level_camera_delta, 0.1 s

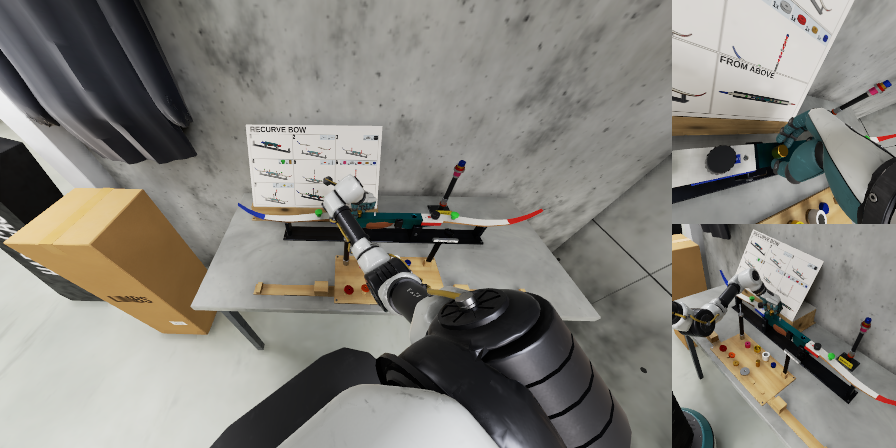R 92 621 639, 0 100 2, 59 -2 81, 25, tips 15 27 125, 24 67 126, 7 67 125, -10 40 63, -22 41 56. Base. Head -34 47. Camera 756, 0 73 68, 100 0 0

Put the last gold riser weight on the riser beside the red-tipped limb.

R501490498500500500503t500498500i500502500m500502500r500500502l501498503 B500500500
